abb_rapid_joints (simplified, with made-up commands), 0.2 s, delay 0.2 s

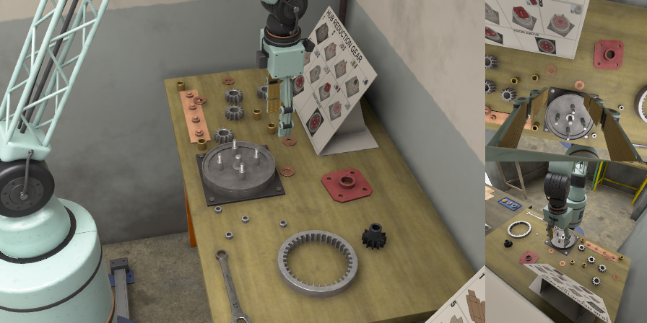R joints 72 27 112 1 41 15, 241 -644 953, 1 1 -100, -100 -4 -1, 97. Torso joints 29. Camera -1043 -289 1938, 74 -15 -65, -21 -98 -1
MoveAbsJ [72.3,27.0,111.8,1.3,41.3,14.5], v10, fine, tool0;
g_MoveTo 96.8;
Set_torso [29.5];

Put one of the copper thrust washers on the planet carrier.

MoveAbsJ [76.2,30.9,114.3,-0.2,34.7,13.6], v300, fine, tool0;
g_MoveTo 50.4;
